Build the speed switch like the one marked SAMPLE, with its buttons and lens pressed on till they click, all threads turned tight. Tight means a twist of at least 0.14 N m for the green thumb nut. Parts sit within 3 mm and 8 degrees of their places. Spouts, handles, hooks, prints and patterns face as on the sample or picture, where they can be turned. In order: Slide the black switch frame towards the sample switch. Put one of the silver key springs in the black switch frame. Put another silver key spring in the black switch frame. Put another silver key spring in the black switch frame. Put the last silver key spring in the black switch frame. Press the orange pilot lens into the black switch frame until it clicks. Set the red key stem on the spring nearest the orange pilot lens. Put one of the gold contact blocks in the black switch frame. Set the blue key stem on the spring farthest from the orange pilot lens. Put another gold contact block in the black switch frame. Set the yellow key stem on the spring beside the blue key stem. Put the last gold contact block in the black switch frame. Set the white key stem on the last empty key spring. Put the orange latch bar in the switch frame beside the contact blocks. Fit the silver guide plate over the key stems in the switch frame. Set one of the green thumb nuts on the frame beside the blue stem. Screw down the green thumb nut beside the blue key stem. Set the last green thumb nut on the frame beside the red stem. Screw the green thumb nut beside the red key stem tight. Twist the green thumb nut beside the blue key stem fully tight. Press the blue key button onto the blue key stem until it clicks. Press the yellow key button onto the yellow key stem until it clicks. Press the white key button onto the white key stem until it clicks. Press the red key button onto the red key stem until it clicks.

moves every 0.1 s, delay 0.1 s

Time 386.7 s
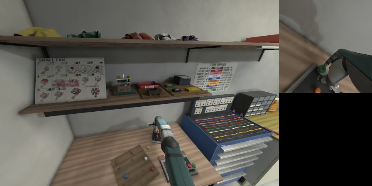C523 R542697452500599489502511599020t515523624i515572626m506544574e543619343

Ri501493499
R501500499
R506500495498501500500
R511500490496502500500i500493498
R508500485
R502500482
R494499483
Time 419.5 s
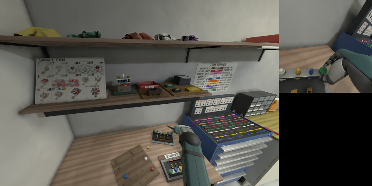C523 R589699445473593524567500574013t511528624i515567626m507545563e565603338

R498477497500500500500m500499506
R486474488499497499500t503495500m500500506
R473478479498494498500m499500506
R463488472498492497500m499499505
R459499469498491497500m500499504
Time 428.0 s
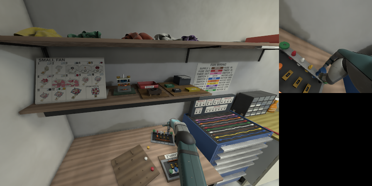C523 R579691447500600500522500598009t515530624i515564625m507544563e559603339

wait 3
R499503500
R498506500
R499507500
R500506500
R500504499
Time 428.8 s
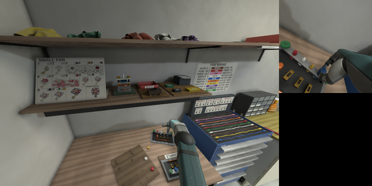C523 R578693447500600500522500598009t515530624i515564625m507544563e559604339

hold
R500500500
hold
Rt501517495i502484495m500501500
Rt503528489i505473488m500501501
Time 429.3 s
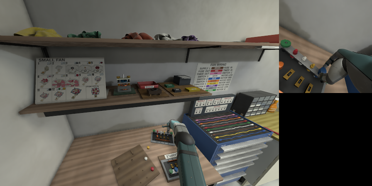C523 R578694447500600500522500598009t515530624i515564625m507544563e559605340

R500501500t504534485i506467484m500501500
R500505500t504535484i507466483
R500509500
R500511500
R500513499
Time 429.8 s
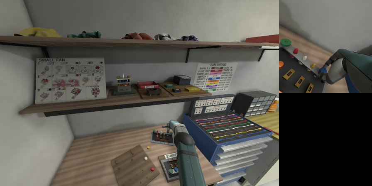C523 R578696448500600501522499598008t516531624i515564624m507545563e559606340

R500512499
hold
hold
R500504499
R500498499
R500497499
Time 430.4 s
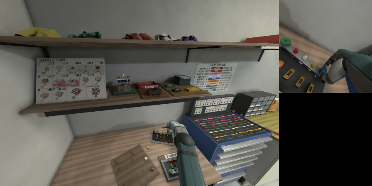C523 R579697448500600501522499598008t516532623i515564624m507545563e559607340

hold
hold
R500498500
hold
hold
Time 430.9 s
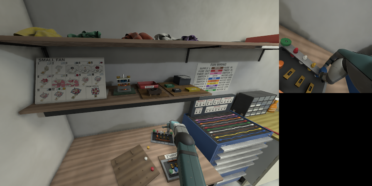C523 R578696447500600500522500598008t516531623i515564624m507545563e559606340

R500499500t501518494i503482494
Rt500501500i500499500
R500500499t500498500i500502500
R500499499t500496500i500504500
R499490499
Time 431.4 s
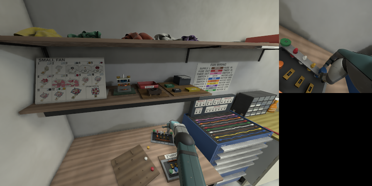C523 R578696447500600500522500598011t515529624i515566625m507545563e559606340

R497480498t500500499i500500499
R484479490500498500500t500494500i500504500m500499504
R469486480500496500500m500500506
R459497474499494500500t500494501i500504501m500500506
R454507472499493500500i500502501m500500506
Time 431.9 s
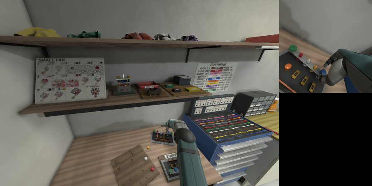C523 R572689443500600501519499598019t515524624i515570624m507544566e556594337

R453512471500493500500m500499505
R452512470500493500500i500501500m500499504
R451511470499493500500
R452512471499492500500
R452512471499492500500
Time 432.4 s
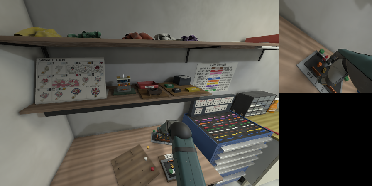C523 R547694427500600501505499600023t515521624i515573625m507544573e545582333

R452513471500492500500
R456520474500493500500
R463527478499494500500
R477527487499496500500
R491523495
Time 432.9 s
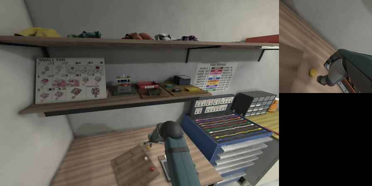C523 R524703413500600500491500600023t515521624i515573625m507544574e535580332

R497514499
R499507500
hold
hold
hold
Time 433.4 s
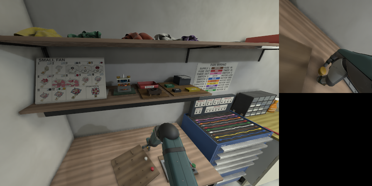C523 R521710411500600500490500599023t515521624i515573625m507544574e533585334

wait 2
Rt500502500i500499500
R499500500t501507499i501494499m500500499
Rt500502500i500498500m499500501
Rt500508499i501493499m500500499
Rt500501500i500500501m500500501
Rt500507499i500494499m500500498
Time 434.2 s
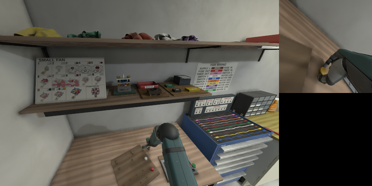C523 R521710411500600500490500599014t516527624i516568625m506544573e533585334

Rt499502501i499498501m500500501
Ri499497501
Rt500500499i500499500
Rt501506498i501493498m500500498
Rt502512496i502488496m500500497
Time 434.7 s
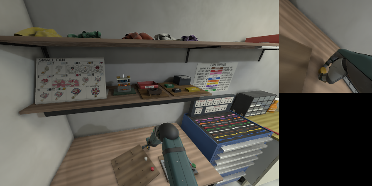C523 R521710411500600500490500599011t515529624i515566626m507543574e533585334

Rt502513496i502488496m500500497
R500495500t501514496i502487496m500500497
R500486500m500500497
R506477505500501500500m500500497
R516470512500503500500m500500497
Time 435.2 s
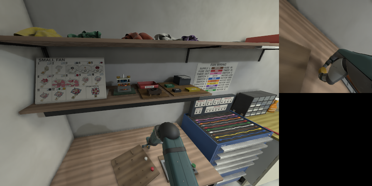C523 R521706412500600500490500599009t515530623i516564625m507544569e533583333

R526472520500505500500m500500497
R534478527500507500500
R539483530500507500500m500500497
R541486531500507500500
R542486531500507500500
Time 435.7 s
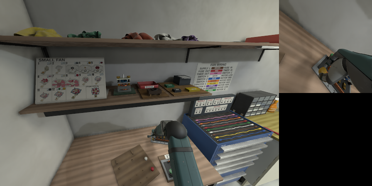C523 R538694424500600500500500600009t515530623i516564625m507544565e540580332

R542485531500506500500t502514496m500501498
R541485531500506500500
R541485531501506500500
R541490530501505500500
R538498528501505499500
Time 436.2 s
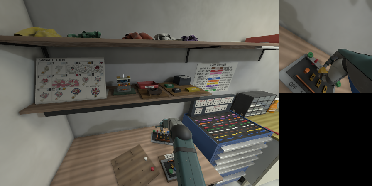C523 R559686442500600499512501599009t515530623i516565625m507545563e549589336

R528506522501504500500
R515513511
R505514503
R502508500
R501503500
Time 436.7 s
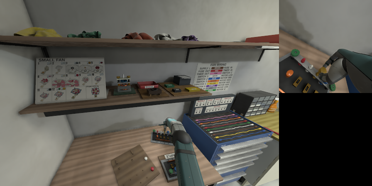C523 R569691449500600500517500599009t515530623i516565625m507545562e555603340

R500501500
hold
R500500500
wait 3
R500503500
R500506499
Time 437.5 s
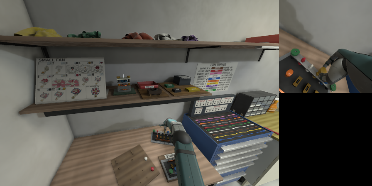C523 R569691449500600500517500599009t515530623i516565625m507545562e555603340

R500507499
R500506500
R500504500
R500502500
hold
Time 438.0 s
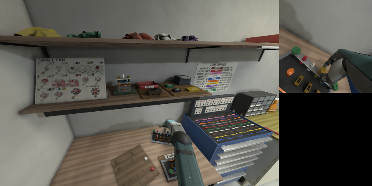C523 R569694449500600500517500599009t515530623i516565625m507545562e555605340

hold
Rt503523492i503478492m500500501
R500501500t505534485i506467484
R500504500
R500509500t505534484i507466483
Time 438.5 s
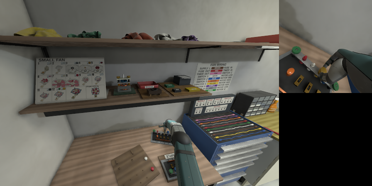C523 R569695449500600500517500599008t516531623i515564625m507545563e555605341

R500511500t504534484
R500513499m500500499
R500512500
hold
hold
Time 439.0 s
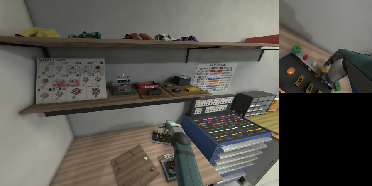C522 R569697450500600501517499599007t517532623i515564624m507545562e555607342

R500504499
R500498499
R500498499
R500498499
hold
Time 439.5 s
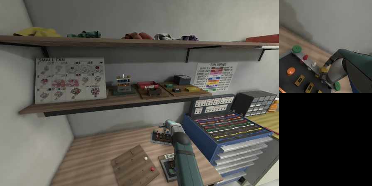C523 R569696449500600500517500599007t516532623i515564624m507545562e555606341

hold
Rt501518494i503482494
R500500499t500501500i500499500
Rt500498500i500502500
R500499500t500496500i500504500
R500491500
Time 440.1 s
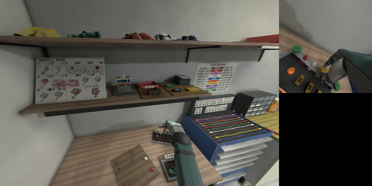C523 R569696449500600500517500599010t516530624i515566625m507545562e555606341

R498482498t500499500i500500499
R489479487500498500500t500493500i500503500m500499504
R479483475500497500500m500499506
R472493466500496500500t499494500i500504501
R468503462499496500500t499497501m500500506
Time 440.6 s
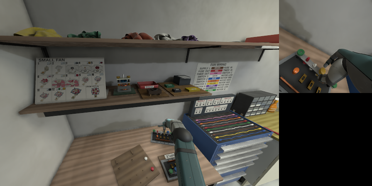C523 R565689443500600501515499599018t516524624i515570624m507544566e553594337

R466508460499495500500m499500506
R465508460499495500500i500501500
R465508460499495500500
R465508460499495500500m500500502
R465508460499494500500
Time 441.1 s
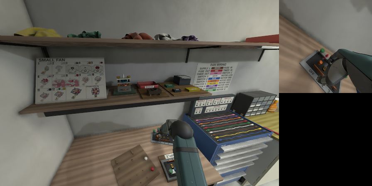C523 R547692422500600500506500600023t515520625i515573625m506543573e545577330

R465508460500494500500
R465508461500494500500
R465508461499493500500
R465508460499493500500
R466509461499493500500
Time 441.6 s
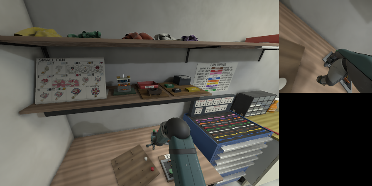C523 R529696400500600501493499600023t515520625i515573625m506543574e537569324

R468515464499493500500
R472521470500493500500
R482523481
R492519493
R498512498
